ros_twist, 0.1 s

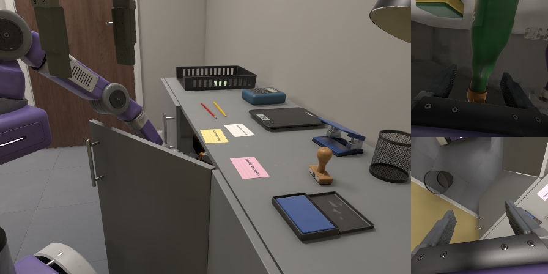R 492 54 1082, 0 0 -100, 0 100 0, 94. L 377 625 595, 97 18 -18, -18 98 0, 84. Camera 810 -214 1148, -46 80 -39, 86 51 3

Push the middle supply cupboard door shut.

right_twist: {linear: {x: 0.000, y: 0.000, z: 0.000}, angular: {x: 0.00, y: 0.00, z: 0.00}}
right_gripper: {position: 0.094}
left_twist: {linear: {x: 0.000, y: 0.000, z: 0.000}, angular: {x: 0.00, y: 0.00, z: 0.00}}
left_gripper: {position: 0.094}
